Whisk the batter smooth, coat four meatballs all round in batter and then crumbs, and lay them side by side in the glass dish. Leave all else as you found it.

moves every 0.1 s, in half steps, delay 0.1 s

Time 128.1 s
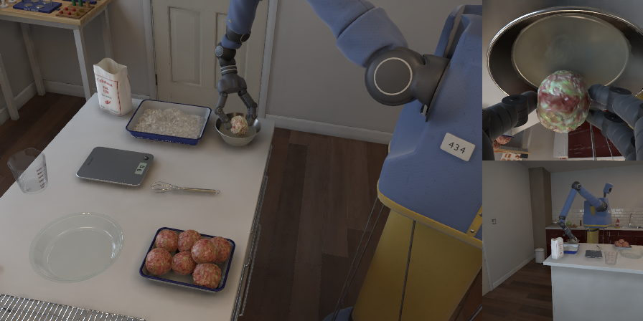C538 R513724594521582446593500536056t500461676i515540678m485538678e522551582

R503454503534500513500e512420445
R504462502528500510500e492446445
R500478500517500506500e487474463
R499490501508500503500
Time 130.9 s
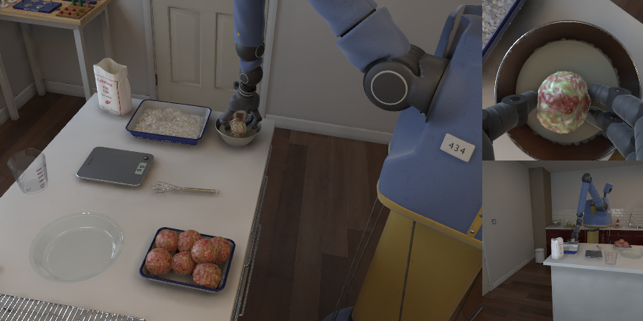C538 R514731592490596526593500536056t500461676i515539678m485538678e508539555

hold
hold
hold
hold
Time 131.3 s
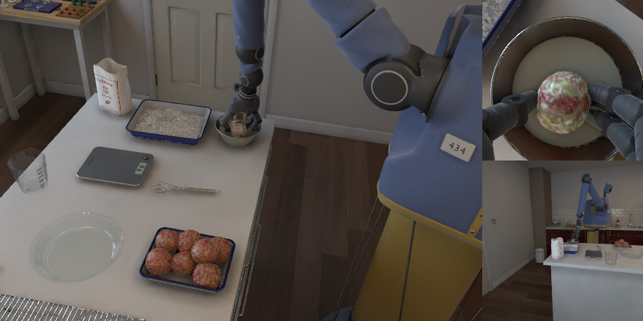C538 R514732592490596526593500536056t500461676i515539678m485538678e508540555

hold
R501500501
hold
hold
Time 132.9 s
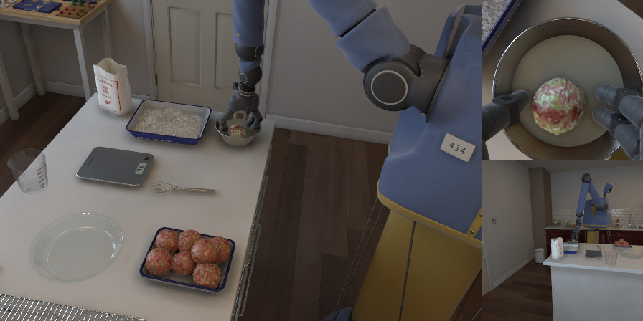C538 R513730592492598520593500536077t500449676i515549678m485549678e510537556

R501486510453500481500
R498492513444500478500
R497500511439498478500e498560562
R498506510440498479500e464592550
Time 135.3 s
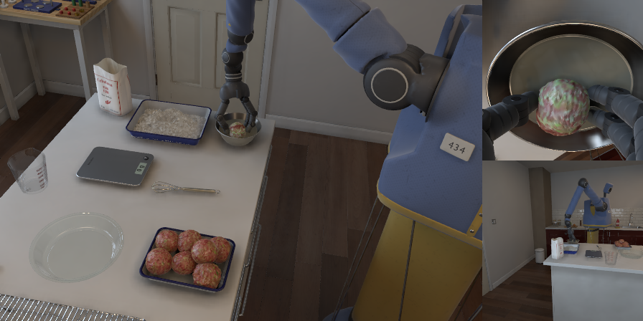C538 R512733595507598480593501536055t500462676i515538678m485540678e506548562

R499494499561502522500
R500496500561500522500
R501500501561500522500
R500502503560500523500
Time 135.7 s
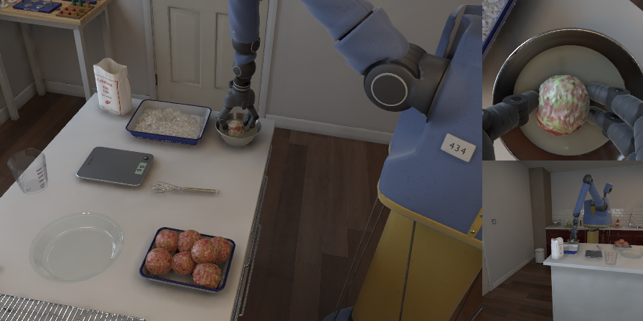C538 R511733596491597524593500536055t500462676i515538678m485539678e502543550

R501502501556500522500
R500504500546500517500
R500504500538500514500
R503504500534502513500
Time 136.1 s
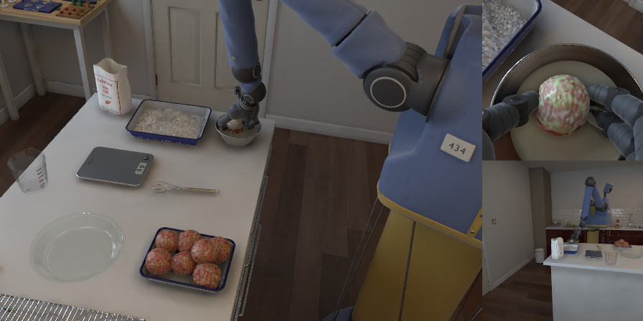C538 R510733598479581554593499536055t500462676i515538678m485539678e492555545

R504506502531502512500
R501510501528500512500
R501512501526500511500e454614510
R501504501e468582492
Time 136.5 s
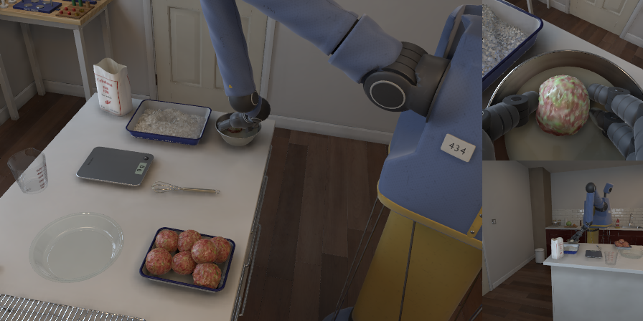C538 R510734598473568569593500536054t500462676i515538678m485539678e483574546

R503492500e484524482
R504478502496500498500e504460475
R507468502485500495500
R507462499480500494500
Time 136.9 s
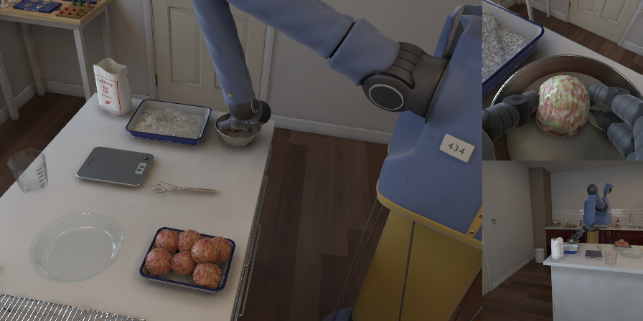C538 R510731598474569567593500536054t500462676i515538678m485539678e483568540

R506458497475502491500
R504456499469502488500
R503454497464500487500
R506454497464498487500
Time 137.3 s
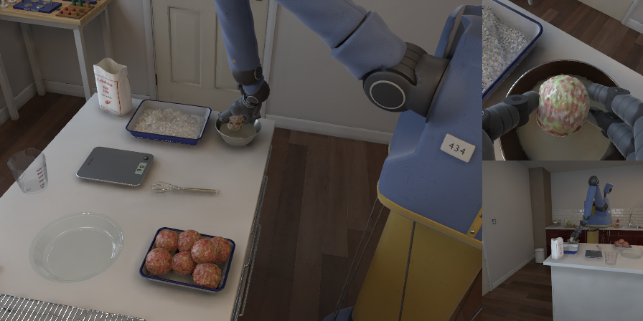C538 R511723597480583552593500535054t500462676i515538678m485539678e495544537

R504458499466498487500
R504468499474500489500
R503482500483500494500
R501492499493500498500
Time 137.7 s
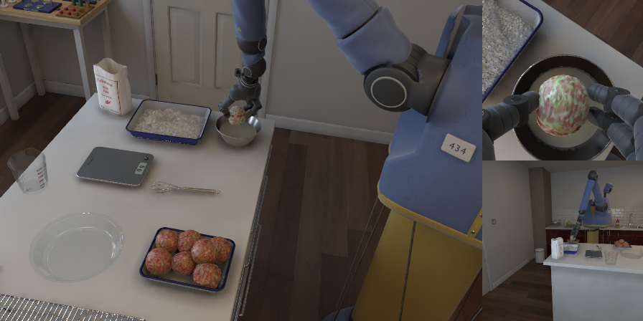C538 R512717596486592536593500536054t500462676i515538678m485539678e505532538

hold
hold
hold
hold
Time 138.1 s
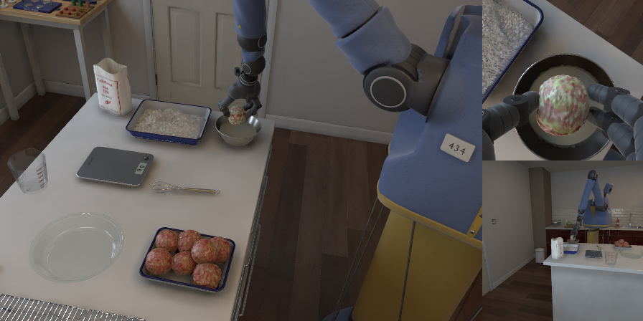C538 R512717597486592536593500536054t500462676i515538678m485539678e505531538

hold
hold
hold
hold
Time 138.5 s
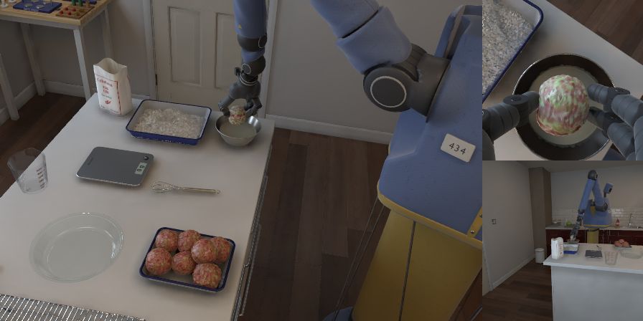C538 R512717596486592536593500536054t500462676i515538678m485539678e505531538

hold
hold
hold
hold
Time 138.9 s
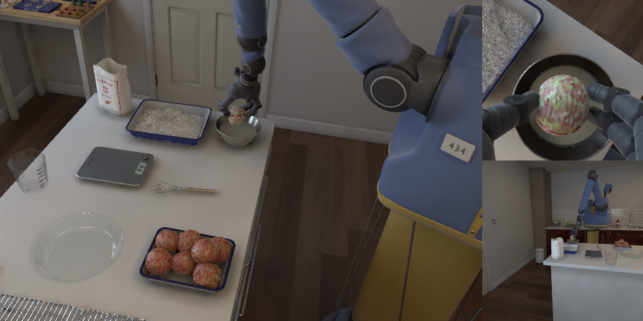C538 R512717596486592536593500536054t500462676i515538678m485539678e505531538

hold
hold
hold
hold
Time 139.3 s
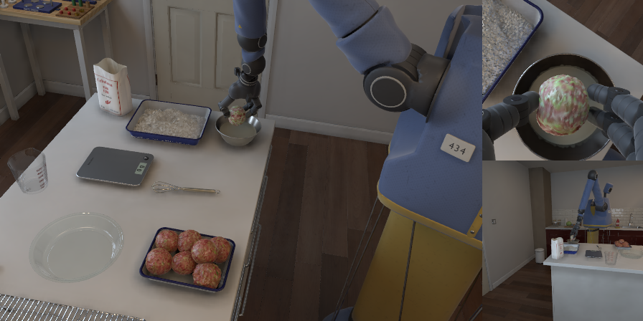C538 R512717596486592536593500536054t500462676i515538678m485539678e505531538

hold
hold
hold
hold
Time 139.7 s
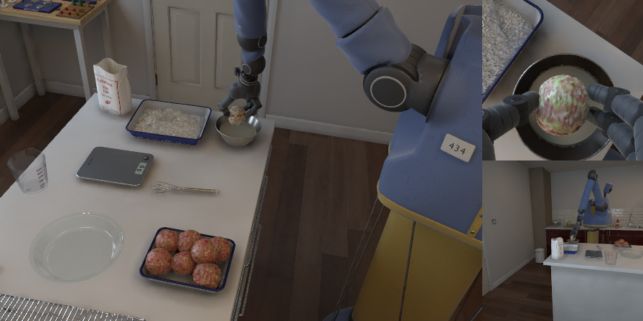C538 R512717596486592536593500536054t500462676i515538678m485539678e505531538

hold
hold
hold
hold
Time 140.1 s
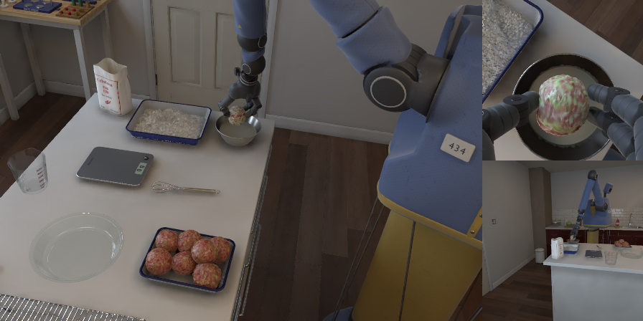C538 R512717596486592536593500536054t500462676i515538678m485539678e505531538

hold
hold
hold
hold
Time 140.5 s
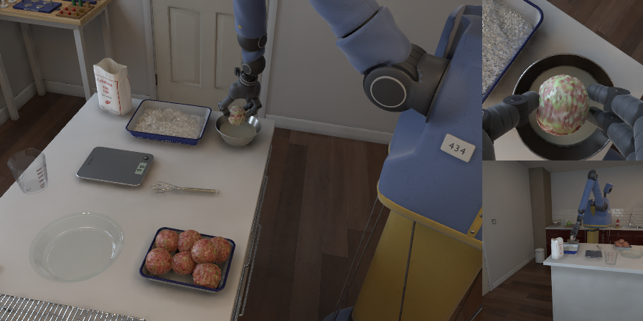C538 R512717596486592536593500536054t500462676i515538678m485539678e505531538

hold
hold
hold
hold
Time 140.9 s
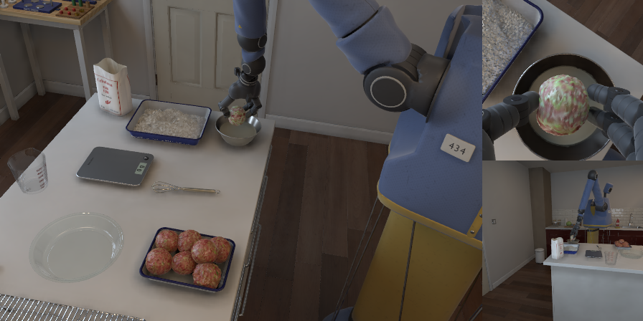C538 R512717596486592536593500536054t500462676i515538678m485539678e505531538

hold
hold
R494494500501500501500
R482492501504502502500
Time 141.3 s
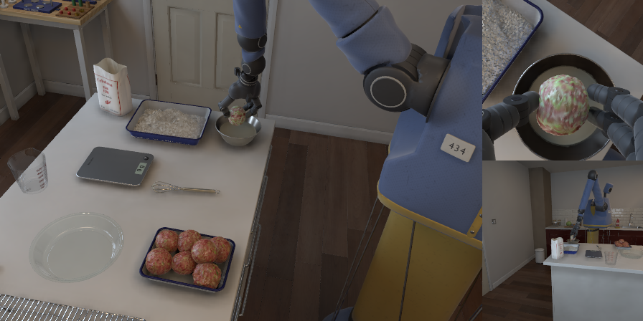C538 R511717596486592536593500536054t500462676i515538678m485539678e505531538

R460492501508504503500
R438496503514506506500
R411500504520510506500
R391504506524512508500
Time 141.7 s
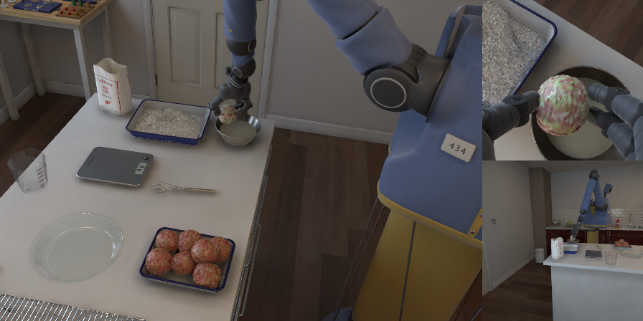C538 R498717598485588545595500532054t500462676i515538678m485539678e500533531

R378508507527512508500
R374510505528512507500e438566460
R374510505529512508500e438574462
R374510508529512508500e439582472
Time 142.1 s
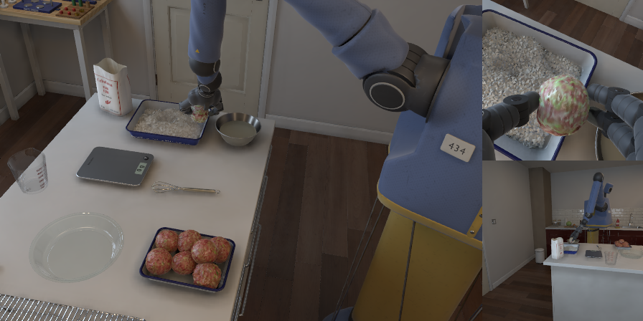C538 R471719600486577563597499523054t500462676i515538678m485539678e489545522

R375510510528512507500e443588480
R379510508528512507500e445596488
R395510508525510507500e452594493
R413506507521508505500e459586494
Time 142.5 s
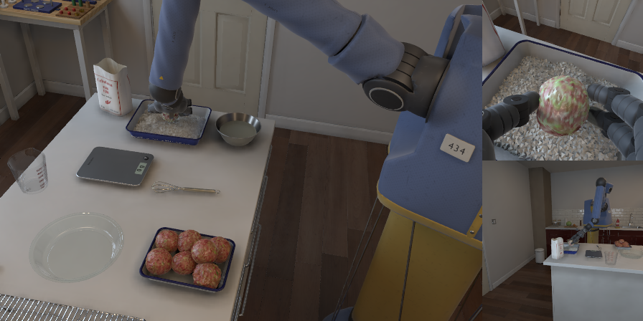C538 R445722601490563577599500514054t500462676i515538678m485539678e479561518

R440502506515506502500
R463500504510502502500
R486496502506500503500
R499496501
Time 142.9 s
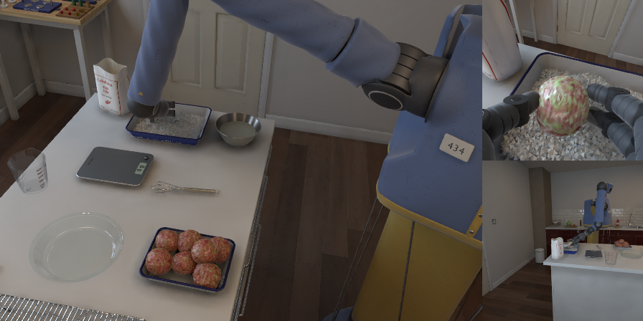C538 R435723602492556582599500510054t500462676i515538678m485539678e475569517

hold
hold
hold
hold
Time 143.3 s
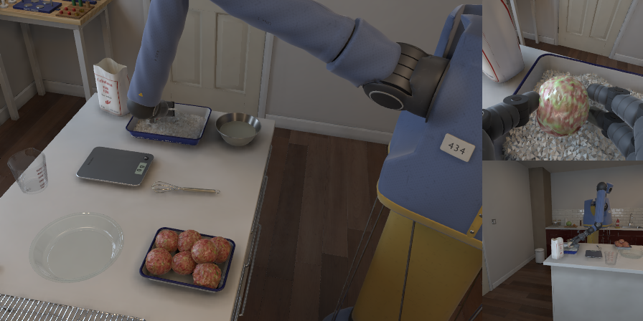C538 R435723602491556582599500511054t500462676i515538678m485539678e475570517

hold
hold
hold
hold
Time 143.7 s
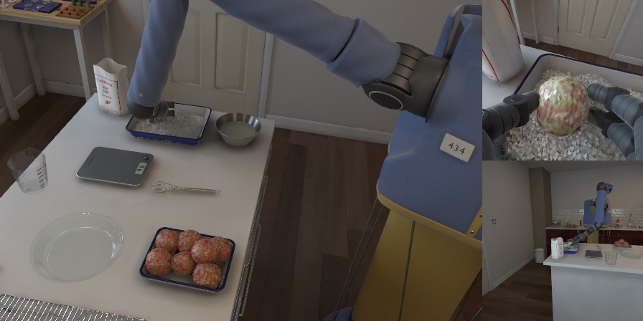C538 R435723602491556582599500511054t500462676i515538678m485539678e475570517

R503506503
R504520507
R507538513
R507548516
